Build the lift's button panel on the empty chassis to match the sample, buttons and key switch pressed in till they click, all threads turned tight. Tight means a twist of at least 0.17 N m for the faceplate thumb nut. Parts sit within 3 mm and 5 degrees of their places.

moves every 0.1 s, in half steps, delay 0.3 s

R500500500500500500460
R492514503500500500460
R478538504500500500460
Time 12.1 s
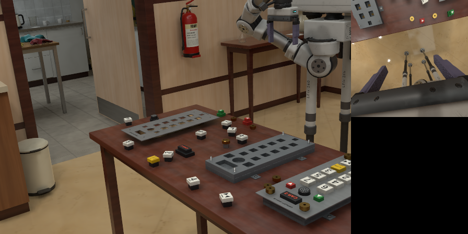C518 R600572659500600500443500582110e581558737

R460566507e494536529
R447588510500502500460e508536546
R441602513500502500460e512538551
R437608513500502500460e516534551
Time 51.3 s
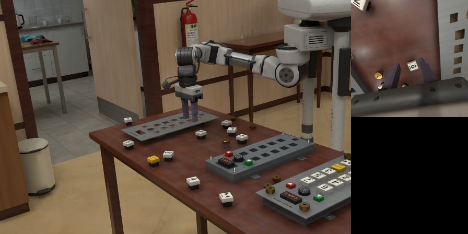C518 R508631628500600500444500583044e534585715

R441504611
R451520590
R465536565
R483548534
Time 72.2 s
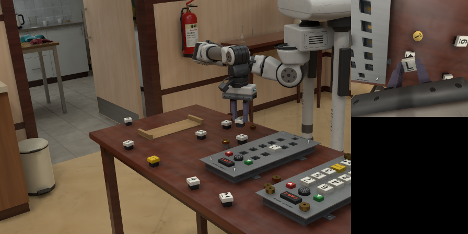C518 R554630611500600501417499555029e527582697

R577506413500532500500e501496373
R568512424498528500490e507510387
R544528450498518500500e504514429
R520538478498508500500
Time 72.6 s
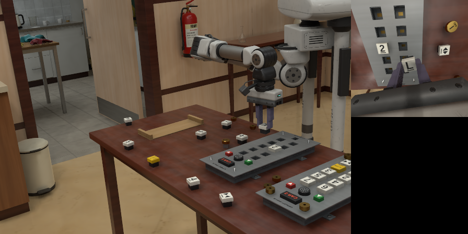C518 R572631591500600501433499574029e526572669

R505528494
hold
hold
hold
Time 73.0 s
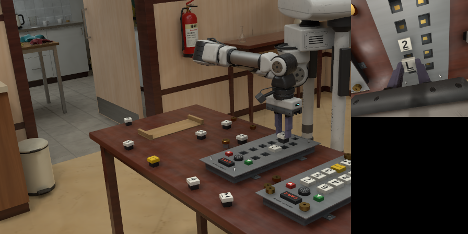C518 R582636580499600500445499583029e527575652

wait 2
R500504500
R500508500
R500512502
R500514502
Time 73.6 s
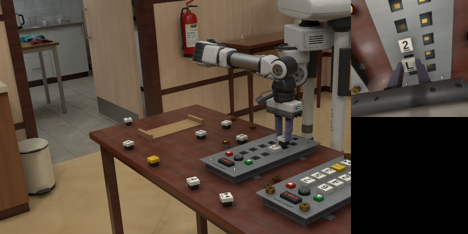C518 R582637580500600500445500583029e527575652

R500516500
R500518500
R500520500
R500524500
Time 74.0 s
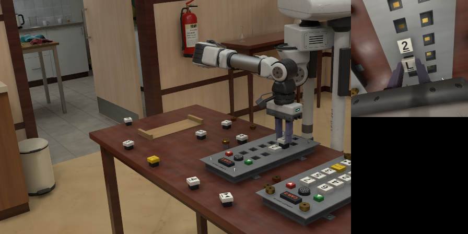C518 R582639580500600500445500583029e526576652

R500520500
R500520500
R498526500
R498530500
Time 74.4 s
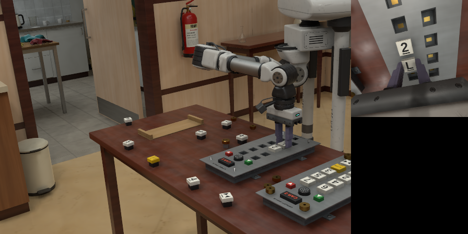C518 R583643580500600500444500583029e526578651

hold
hold
hold
R500512500
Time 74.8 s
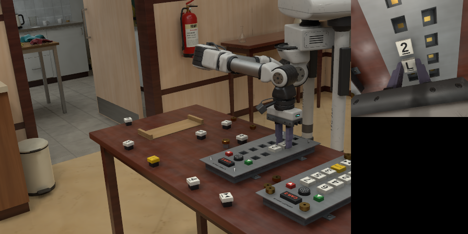C518 R583644580499600499445500583030e526578651

R500502500502500498510
R500500502
hold
R500500500
R500496498
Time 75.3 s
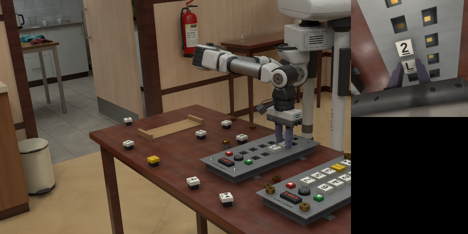C518 R583644580500600500445500583029e526578651

R500474498
R494448502500502502509
R474438522500516500500
R448444547500532500500
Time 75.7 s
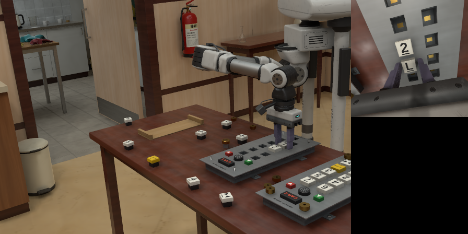C518 R583644580500600500445500583039e526579651

R425466564500546500500
R412488576500554500500
R406500580500558500500
R404502580502558500500
